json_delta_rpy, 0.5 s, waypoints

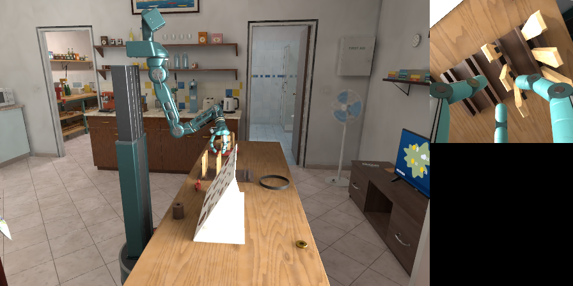R 439 -64 159, -1 -17 -98, -45 88 -15, 47, tips 0 -32 152, 28 16 152, -28 16 152. Base. Camera 530 -1554 635, -8 96 -28, 100 8 0

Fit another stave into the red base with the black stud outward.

{"arm": {"position": {"x": 0.3, "y": -1.1, "z": -29.9}, "rotation": {"roll": 0.1, "pitch": 0.1, "yaw": 0.4}, "grip": 0.21, "thumb": {"thumb_x": 0.0, "thumb_y": 8.6, "thumb_z": 0.0}, "index": {"index_x": -6.6, "index_y": -3.5, "index_z": 0.0}, "middle": {"middle_x": 6.6, "middle_y": -3.5, "middle_z": 0.0}}}
